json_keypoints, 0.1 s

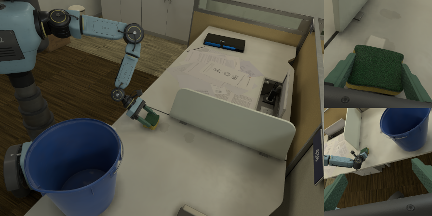R 314 -29 1263, 30 75 -58, 74 -57 -35, 110. L 317 586 778, 52 69 -51, 80 -60 1, 73. Camera 1096 331 1577, -70 28 -66, 31 95 7
{"right": {"points": [277.9, -120.0, 1333.3, 265.6, 7.5, 1286.1, 362.4, -66.4, 1240.5]}, "left": {"points": [254.9, 503.8, 839.0, 354.4, 558.4, 778.2, 279.5, 614.2, 777.5]}}

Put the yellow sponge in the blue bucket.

{"right": {"points": [278.2, -120.0, 1333.3, 266.0, 7.5, 1286.1, 362.7, -66.4, 1240.5]}, "left": {"points": [284.5, 494.9, 864.5, 383.1, 543.1, 800.3, 318.3, 596.8, 796.4]}}
